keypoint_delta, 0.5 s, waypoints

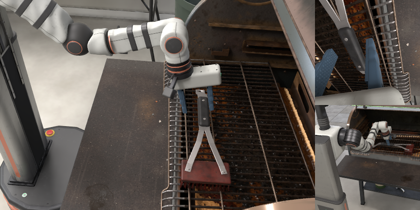R 106 633 663, 23 96 -14, -97 24 6, 62. Camera 805, 3 69 73, 100 -4 0

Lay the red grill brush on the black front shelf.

R534554491501500499501501499
